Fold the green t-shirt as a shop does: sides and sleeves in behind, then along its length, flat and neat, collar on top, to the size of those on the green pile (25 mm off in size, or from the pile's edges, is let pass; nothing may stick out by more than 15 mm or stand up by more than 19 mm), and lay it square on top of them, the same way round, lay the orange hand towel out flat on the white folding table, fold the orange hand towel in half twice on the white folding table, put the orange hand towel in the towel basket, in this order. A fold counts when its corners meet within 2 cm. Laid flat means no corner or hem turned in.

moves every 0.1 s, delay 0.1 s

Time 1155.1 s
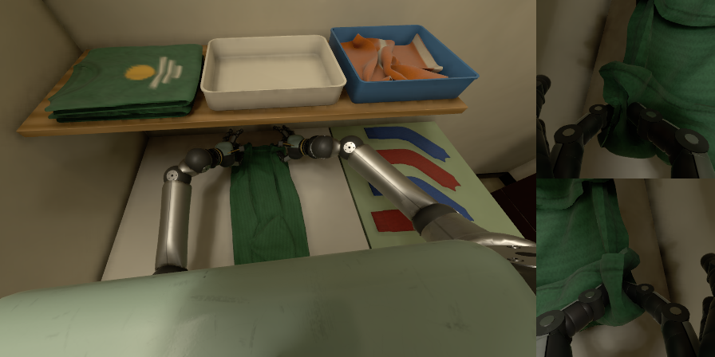C559 R511650378443562555504436577000t500481642i523578645m500499645r477586642e604611283 L471648372541560568523566428000t500510644i523422645m500492647r477411640e438633250 E494559

R502481482512498500500 L502484482511502503500
R502482482511498499500 L502483482511502503500
R502483481511498499500 L502482481510502503500
R501483481510498499500 L502483482509501503500
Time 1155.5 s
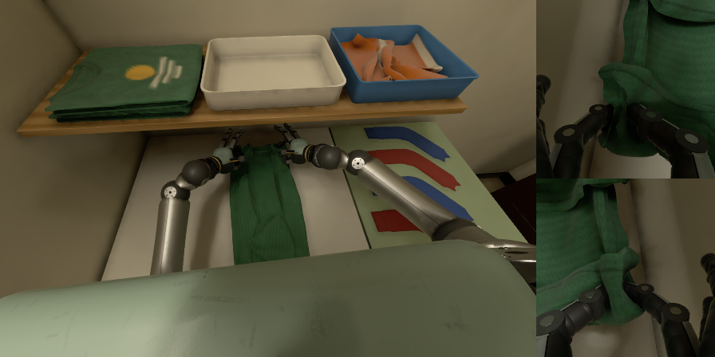C559 R512641371441551562501423564000t500481642i523578645m500499645r477586642e611610274 L472641365541550576517578439000t500510644i523422645m500492647r477411640e436635238 E494559

R501484481508498500500 L502484483508502502500
R502484482508498500500 L502484483507502502500
R502485483507498500500 L501485483506502502500
R502486484506499500500 L501487484505502501500
